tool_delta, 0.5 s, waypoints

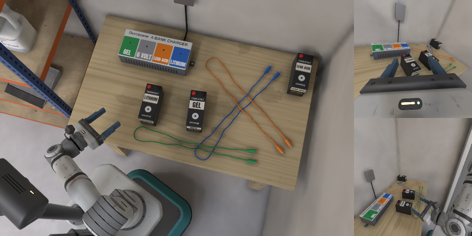R -318 1300 379, 72 21 67, 70 -30 -66, 81. Base. Camera 1538, -5 96 28, 100 6 0

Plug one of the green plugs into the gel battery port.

R453580619468462517485 B500500499
